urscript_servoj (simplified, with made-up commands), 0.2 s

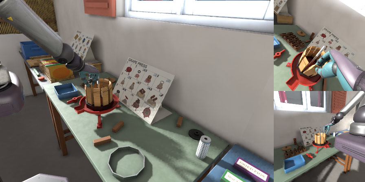R joints 81 40 67 135 2 -3 -48, 426 -19 225, 8 17 -98, 94 30 13, 2, tips 14 39 124, 22 55 126, 5 56 125, -10 43 56, -22 41 51. Torso joints 741. Base. Camera 160 -727 569, 56 69 -46, 79 -61 5
servoj([1.4098, 0.6995, 1.1637, 2.3580, 0.0388, -0.0439, -0.8328])
rq_move(251)
set_thumb([0.014, 0.039, 0.124])
set_index([0.022, 0.055, 0.126])
set_middle([0.005, 0.056, 0.125])
set_ring([-0.010, 0.043, 0.056])
set_little([-0.022, 0.041, 0.051])
set_torso([0.741])
set_base([0.000, 0.000, 0.0000])

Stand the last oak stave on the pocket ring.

servoj([1.4084, 0.7067, 1.1569, 2.3588, 0.0340, -0.0483, -0.8365])
rq_move(255)
set_thumb([0.018, 0.061, 0.114])
set_index([0.021, 0.043, 0.120])
set_middle([0.005, 0.046, 0.120])
set_little([-0.021, 0.041, 0.051])
